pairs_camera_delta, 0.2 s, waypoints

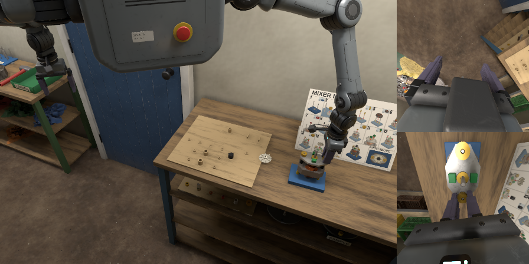R 520 106 1152, 1 75 66, 19 -65 74, 21. L -555 -170 1139, 1 76 66, 98 -15 16, 94. Base. Camera 995, -1 -75 -66

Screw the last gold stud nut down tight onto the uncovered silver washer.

R: position x=-1 y=+0 z=+0 rotation rx=+0.2 ry=+9.4 rz=+8.2 grip=-8 | L: position x=+0 y=+0 z=+0
